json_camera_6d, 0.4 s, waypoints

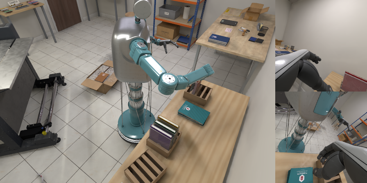R 370 -30 1197, 1 78 62, -27 -60 76, 28, tips 15 25 124, 23 68 125, 6 68 125. L 314 -388 1540, 47 84 -28, -87 49 -1, 96, tips 15 12 123, 21 -106 124, 4 -106 125. Base. Camera 1093, -2 -72 -70
{"right": {"position": [0.370, -0.030, 1.197], "rotation": [-0.964, 0.172, -0.203, -0.266, -0.598, 0.756], "gripper": 0.028, "thumb": [0.015, 0.025, 0.124], "index": [0.023, 0.068, 0.125], "middle": [0.006, 0.068, 0.125]}, "left": {"position": [0.314, -0.388, 1.540], "rotation": [-0.132, -0.251, -0.959, -0.873, 0.488, -0.008], "gripper": 0.096, "thumb": [0.015, 0.012, 0.123], "index": [0.021, -0.106, 0.124], "middle": [0.004, -0.106, 0.125]}, "base": [0.000, 0.000, 0.000]}

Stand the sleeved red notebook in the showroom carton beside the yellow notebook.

{"right": {"position": [0.445, -0.106, 1.270], "rotation": [-0.778, 0.549, -0.305, -0.593, -0.483, 0.644], "gripper": 0.028, "thumb": [0.015, 0.026, 0.124], "index": [0.023, 0.068, 0.125], "middle": [0.006, 0.068, 0.125]}, "left": {"position": [0.314, -0.388, 1.540], "rotation": [-0.132, -0.251, -0.959, -0.873, 0.488, -0.008], "gripper": 0.096, "thumb": [0.015, 0.012, 0.123], "index": [0.021, -0.106, 0.124], "middle": [0.004, -0.106, 0.125]}, "base": [0.000, 0.000, 0.000]}
